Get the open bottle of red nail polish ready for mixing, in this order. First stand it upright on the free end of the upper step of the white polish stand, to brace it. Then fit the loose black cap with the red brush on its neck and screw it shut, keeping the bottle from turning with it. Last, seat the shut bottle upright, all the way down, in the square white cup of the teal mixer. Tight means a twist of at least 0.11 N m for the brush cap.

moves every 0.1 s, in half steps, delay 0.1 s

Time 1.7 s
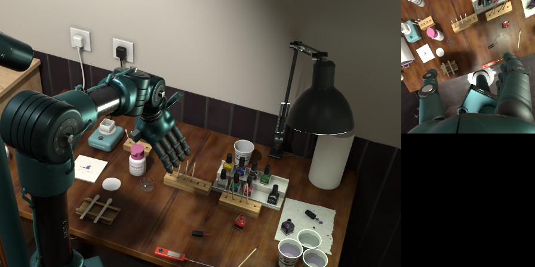C539 R487739531511595530576511436126t500424645i535574647m512574647r488574647l465574647

hold
Ri500503499l500503499
Ri500511495l500511495
Ri500517491l500517491
Ri500521487l500521487
Ri500516489l500516489
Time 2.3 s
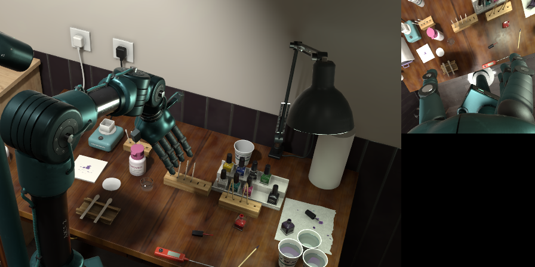C539 R487739531511595530576511436126t500424645i535590639m512574647r488574647l465590639

Ri500511492l500511492
Ri500507495l500507495
Ri500505496l500505496
hold
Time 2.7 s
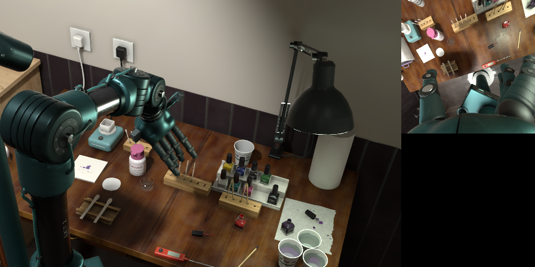C539 R487739531511595530576511436126t500424644i535602629m512574647r488574647l465602629

R509506498t500504500m500496500r500496500
R522518496501498498500t500507500m500493500r500493500
R540532493502496499500t500510500m500491500r500491500
R555544489503494497500t500510500m500490500r500490500
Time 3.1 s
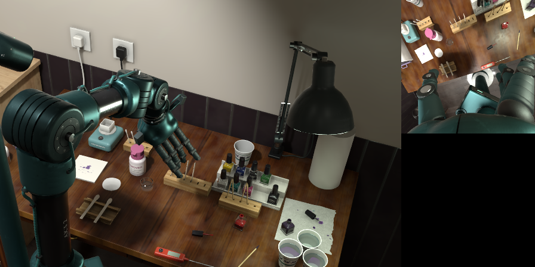C539 R492742530512594531577511437118t500430645i535600632m512566647r488566647l465600632

R570554487506492495500t500509499m500490499r500490499
R582564484507492492500t500508499m500489499r500489499
R587568482507490490500t500507500m500490500r500490500
R589570482509490490500t500507499m500490500r500490500
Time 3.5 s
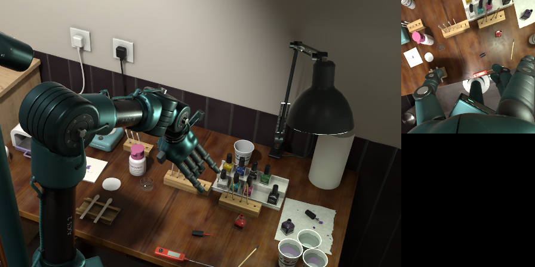C539 R508755528514592536581510443096t500439645i535600632m512553646r488553646l465600632

R589570482509492490500t500507499m500489500r500489500
R589570482510492488500t500508499m500488500r500488500
R586570484510494486500t500509500m500488500r500488500
R583574487508496486500t500510500m500488500r500488500
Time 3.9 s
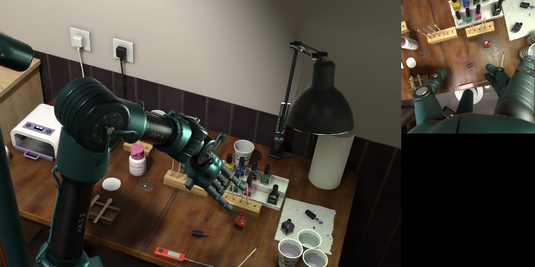C539 R526769525518588543585508449075t500447644i535600632m512540647r488540647l465600632

R577580493508498486500t500510500m500495500r500495500
R571586500508498486500t500511500m500495500r500495500
R562592510506500487500t500510500
R551594519505502489500t500510500m500498500r500498500
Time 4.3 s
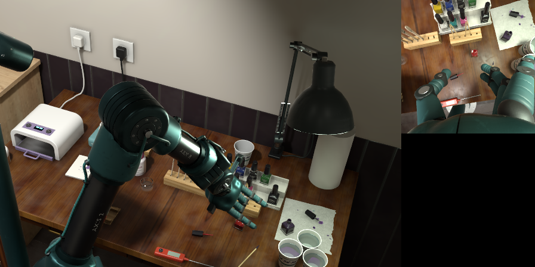C539 R541786525525584548587503450058t500457645i535600632m512533647r488533647l465600632

R537590523505502491500t500502500m500497500r500497500
R523574521t500510499i500500499m500491499r500491499l500500499
R515556519t500502500i500503497m500501500r500501500l500503497
R510538515t500505500m500502500r500502500
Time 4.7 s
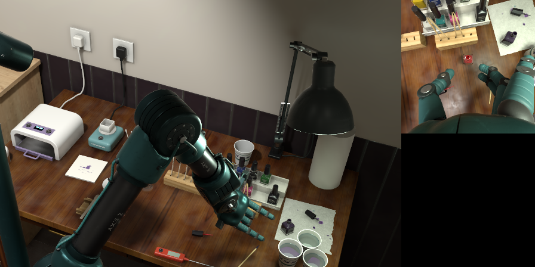C539 R547802529528582550586501450046t500464644i535598633m512528646r488528646l465598633

R504522509i500504496l500504496
Ri500504496m500502500r500502500l500504496
hold
Ri500504496l500504496
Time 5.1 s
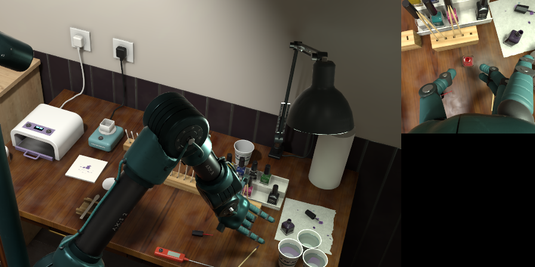C539 R548805530529582550586500450048t500466644i535598633m512532646r488532646l465598633

hold
R504510507
R510524515t500506499i500504497m500496500r500496500l500504497
R514540523t500502500i500505496m500499500r500499500l500505496
R517548528t500504500m500497500r500497500
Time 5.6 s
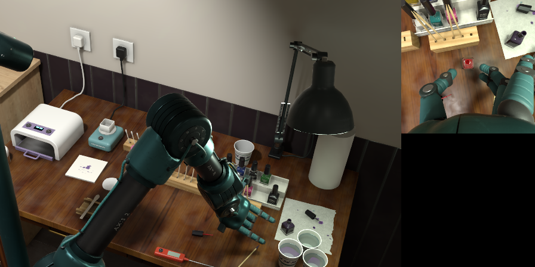C539 R549810533528582550586501450044t500468644i535601631m512530646r488530646l465601631

R516542523t500510498i500499501m500492499r500492499l500499501
R510530515t500502500i500501499m500498500r500498500l500501499
R506514508t500499500m500501500r500501500
hold
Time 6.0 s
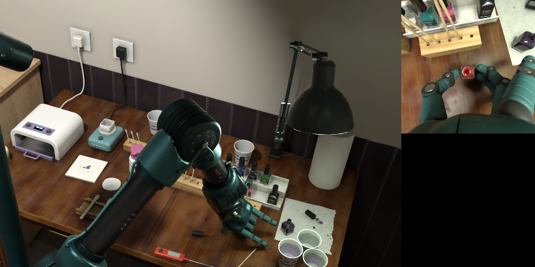C539 R552816537528582550586501450037t500472644i535601631m512527646r488527646l465601631

Ri500502498l500502498
R500500500
hold
Rt500503500m500497500r500497500
Rt500504500m500496500r500496500
Rm500496500r500496500
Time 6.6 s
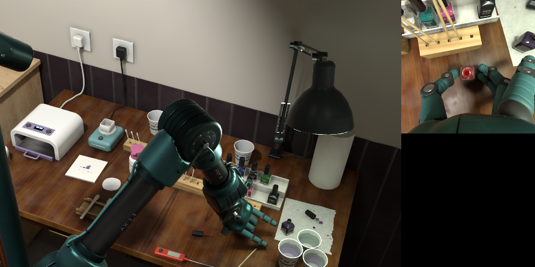C539 R552816537529582550586501450038t500471644i535600631m512527646r488527646l465601631

Rt500504500m500496500r500496500
Rt500504500m500496500r500496500
Rt500504500m500496500r500496500
Rt500504500m500496500r500496500
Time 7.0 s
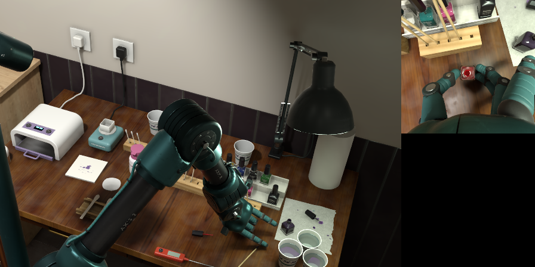C539 R552816537529582550586501450030t500475644i535600631m512522646r488522646l465601631

Rt500500501m500500501r500500501
Rt500505499i500501499m500497499r500497499l500501499
Rt500510497i500497502m500493498r500493498l500497502
Rt500513496i500494505m500490497r500490497l500494505
Ri500493505m500491497l500493505
R500488500t500512496i500495503m500490497r500489497l500495503
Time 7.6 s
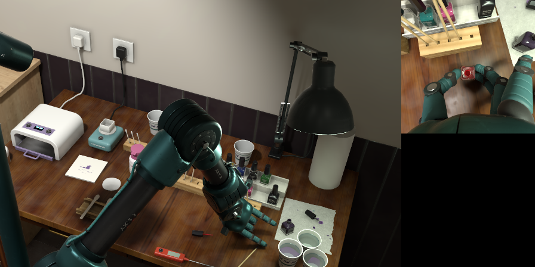C539 R552816537529582550586500450027t500476644i535595636m512521646r488521646l465595636

R500470500i500497502l500497502
R500446500500504500500i500499500l500499500
R498428499498510499500t500512496
R501410504500520500500
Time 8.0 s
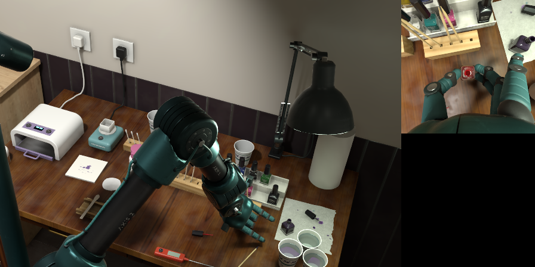C539 R552809537530582549585500448026t500477644i535586642m512521646r488521647l465586642

R507398512500530500500
R519400527500540500500
R533414543498546499500
R546442555498550499500
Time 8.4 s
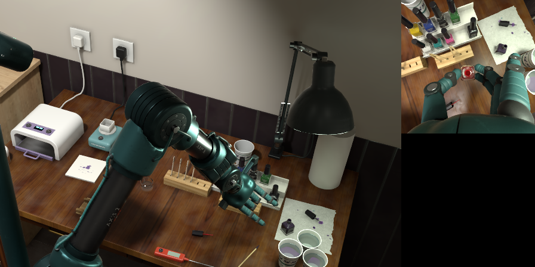C539 R554789540540582541571501430026t500477644i535584643m512521646r488521647l465584643

R552466563498552499500
R552486563501552498500
R550494563501552498500
R549500560501552498500
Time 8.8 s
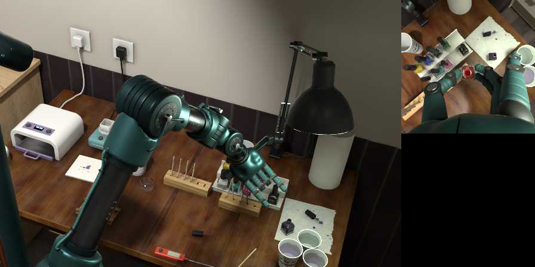C539 R565782552552582524541501409026t500477644i535584643m512521646r488521647l465584643

R549502560499552498500
R550504558499550498500
R550506558498548499500
R545510553500544500500
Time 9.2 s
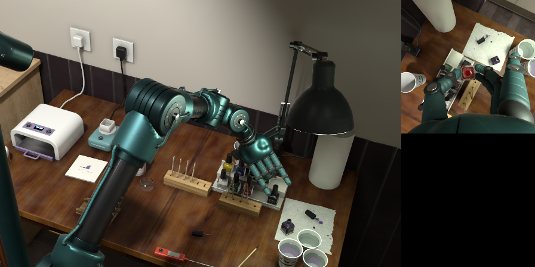C539 R575782564557582504506500400026t500477644i535584643m512521646r488521647l465584643

R537514544501536498500
R531514536499528498500
R530516534499524498500
R526530531501520498500
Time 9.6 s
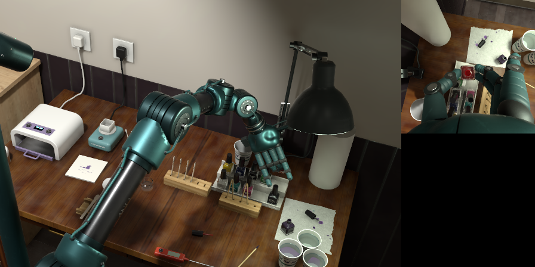C539 R582785573556582489481500402026t500477644i535584643m512521646r488521647l465584643

R522544523501516498500
R516548515500512500500
R508540509
R503526503
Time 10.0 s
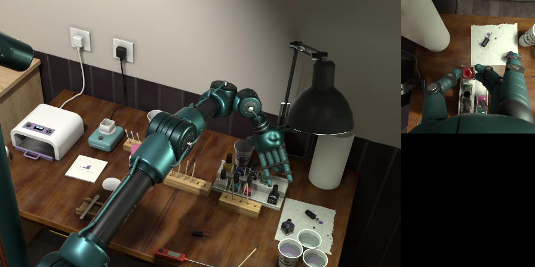C539 R586793577554582484471500404026t500477644i535584643m512521646r488521647l465584643

R500512500499500498500
hold
R500500500
hold
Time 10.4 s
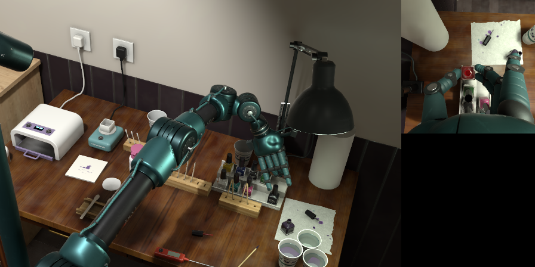C539 R586795577555582483471500404026t500477644i535584643m512521646r488521647l465584643

R501504498
R501510498498502499500
R501520498
R500532500
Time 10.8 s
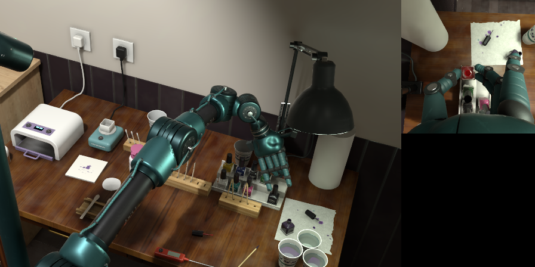C539 R586797577555582482470499405026t500477644i535584643m512521646r488521647l465584643

R502532499
R502534501
R502528501
R500522500
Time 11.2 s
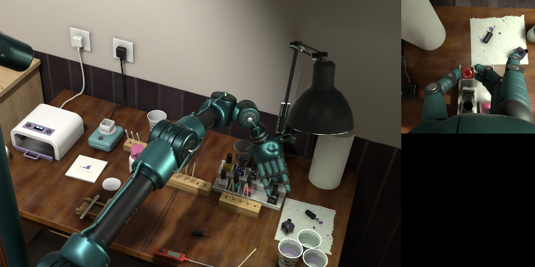C539 R587804577555581482470499405026t500477644i535584643m512521646r488521647l465584643

R499518502
R499512502
R499508502
R500504500
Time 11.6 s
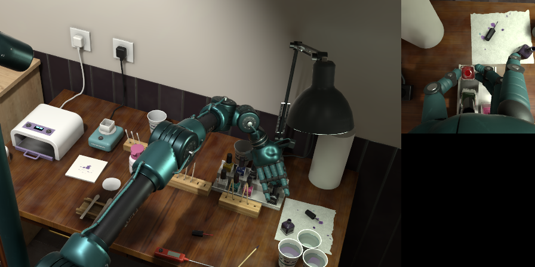C539 R587807577555581482470499405026t500477644i535584643m512521646r488521647l465584643

R500504500
hold
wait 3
Rt500507498i500503498m500494498r500494498l500503498
Rt500501500i500501500m500499500r500499500l500501500
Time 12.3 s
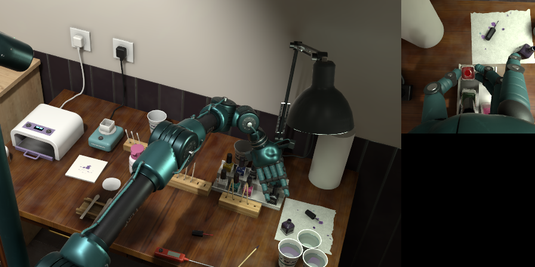C539 R586807577555581482470499405026t500477644i535584643m512521646r488521647l465584643

Rt500499500m500501500r500501500
hold
Rt500499500m500501500r500501500
Rt500499500i500499501m500501500r500501500l500499501
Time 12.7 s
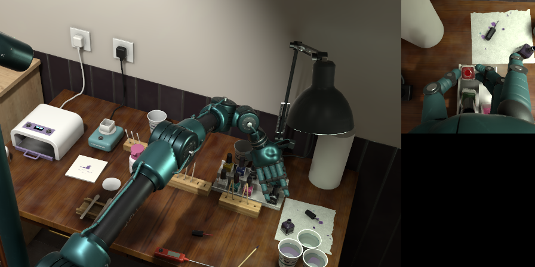C539 R586807577555581482470499405030t500475644i535584643m512523647r488523647l465584643

Rt500497500i500503498m500503500r500503500l500503498
Rm500502500r500503500
hold
Rt500499500r500501500
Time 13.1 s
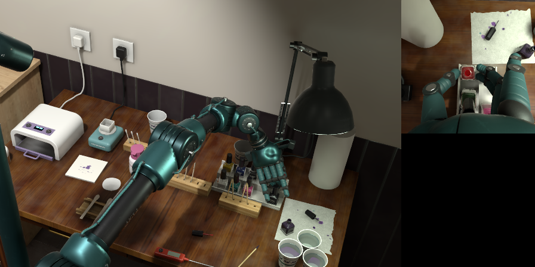C539 R586808577555581482470499405034t500473644i535584643m512525647r488525647l465584643

R500492500
R498474501t500501500
R492448500498496501500
R483426495489482503500i500505497l500505497
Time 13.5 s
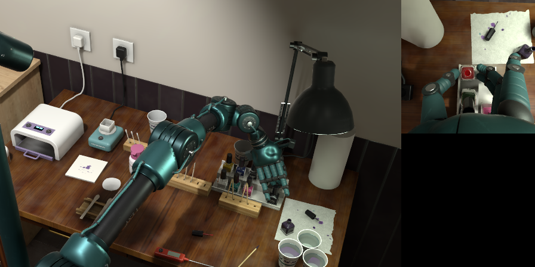C539 R586804577555581482470499405035t500472644i535584643m512525647r488525647l465584643

R474408488479468506500i500506496l500506496
R465398484470454510500t500499500i500510494l500510494
R461396478465444513500i500512491l500512491
R453406474463440514500i500509493m500501500l500509493
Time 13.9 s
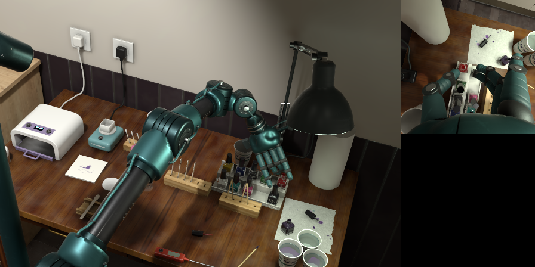C539 R581785575556581483496482402034t500473644i535590639m512525647r488525647l465590639

R449422466463440514500i500508493l500508493
R442440462463440514500i500507494l500507494
R440456457464440515500
R436472456464440515500
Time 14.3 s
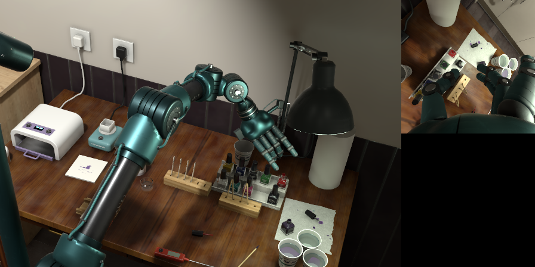C539 R570770568555582485539459418035t500472644i535600631m512526647r488525647l465600631

R435484452466440515500
R435494452466440515500
R437498452468440516500
R435498452468438516500
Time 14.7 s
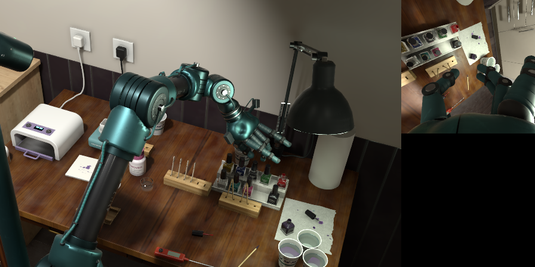C539 R556767558553584489572448454035t500472644i535602630m512526647r488525647l465602629

R436498450468436516500
R435500452468438516500
R435500452470438516500
R433498451472436517500
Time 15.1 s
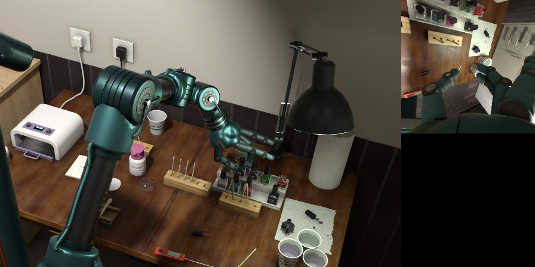C539 R543767548549587492587451503035t500472644i535602629m512526647r488525647l465602629

R434498449473436515500
R434502449475436515500
R432512449475434515500
R432530447477434516500
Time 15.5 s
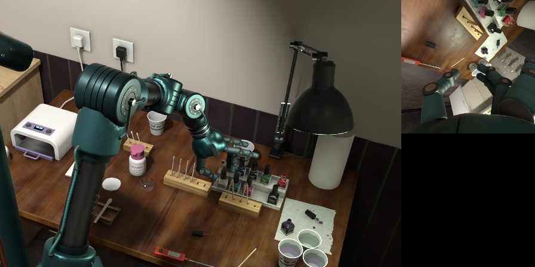C539 R529768537542591497578465551035t500472644i535602629m512526647r488525647l465602629

R441552453478434517500
R456578464478434517500
R473600479481436515500
R488618490483438514500
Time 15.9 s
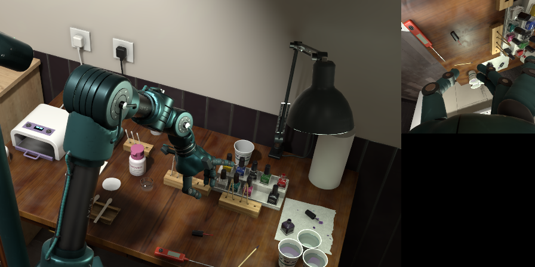C539 R518780528533594500547483587035t500472644i535602629m512526647r488525647l465602629

R497614495488448511500
R501600498493464508500
R500578500498480506500
R500554500499492504500
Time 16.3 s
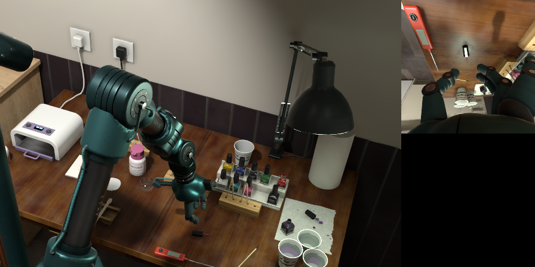C539 R517803528526596502517493598035t500472644i535602629m512526647r488525647l465602629

R500534500
hold
R500504500
hold
